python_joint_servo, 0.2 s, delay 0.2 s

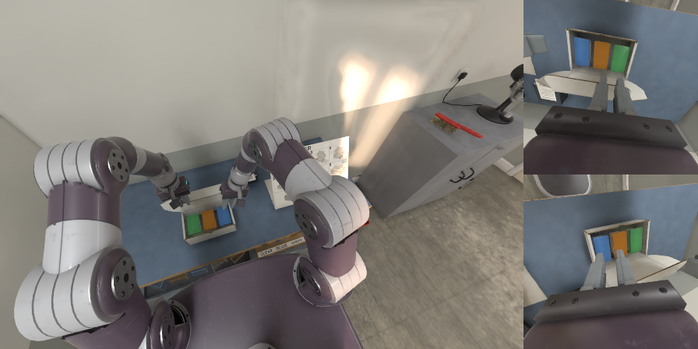R joints -14 23 50 80 46 33 -31, 421 -12 225, -4 39 -92, -6 92 39, 22. L joints -5 22 35 88 6 34 -2, 456 141 273, 1 -6 -100, 2 100 -6, 16. Torso joints 912. Base. Head -18 53. Camera 13 -23 940, 57 -18 -80, -31 -95 0
right.servo_j([-0.238, 0.405, 0.865, 1.394, 0.804, 0.571, -0.540])
right.gripper.move(0.022)
left.servo_j([-0.086, 0.380, 0.616, 1.543, 0.111, 0.589, -0.026])
left.gripper.move(0.016)
torso.move(0.912)
base.move(0.000, 0.000, 0.000)
head.move(-0.312, 0.926)

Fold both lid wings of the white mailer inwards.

right.servo_j([-0.183, 0.464, 0.703, 1.276, 0.652, 0.721, -0.491])
right.gripper.move(0.083)
left.servo_j([0.124, 0.489, 0.594, 1.371, 0.432, 0.685, -0.581])
left.gripper.move(0.082)
